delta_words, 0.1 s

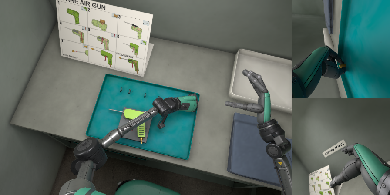R 296 727 319, -82 11 56, 49 -38 78, 96, tips 15 -12 123, 21 106 124, 4 106 125, -13 107 122, -28 104 102. L 201 1070 413, 24 69 68, -94 0 33, 0, tips 15 -37 124, 16 -60 125, 7 -44 71, -10 -40 62, -21 -40 57. Camera 1087, 0 93 37, 100 0 0

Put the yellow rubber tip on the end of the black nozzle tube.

R right 0 L right 0t502488496i502512496m500500497r500500497l500500499
